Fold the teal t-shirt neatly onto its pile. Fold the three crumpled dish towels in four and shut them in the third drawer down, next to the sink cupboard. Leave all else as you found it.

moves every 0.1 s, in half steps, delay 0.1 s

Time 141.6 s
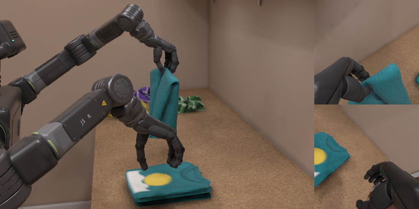C516 R498601474500600500593500538052t515513624i521580625m504580625r487581622l473583610e428578407 L504567585504600501403504475004t513461623i521443626m504442626r487447623l472446609e423550628

L442504493499502503500e477492523
L440506492499502503500
L439510490499502503500
L437512491499502504500
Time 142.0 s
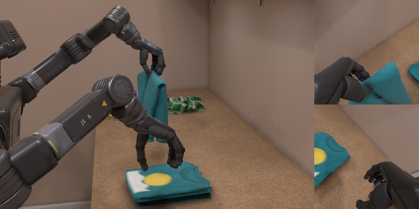C516 R498601474500600500593500538052t515513624i521580625m504580625r487581622l473583610e428578407 L492569583503600501403503477004t513461623i521443626m504442626r487447623l472446609e418550634

L435512490499502504500
L433514491499502503500
L431516491499502503500
L428524488499502504500e478500521
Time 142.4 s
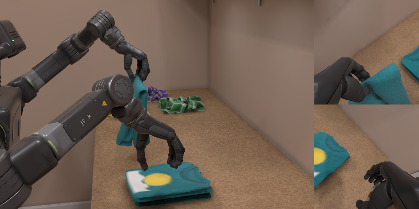C516 R498601474500600500593500538052t515513624i521580625m504580625r487581622l473583610e428578407 L478572580501600500402501478004t513461623i521443626m504442626r487447623l472446609e414551639

L423536488498502507500e479502518
L432544489498500507500
L446548492499500509500
L483544500498500511500
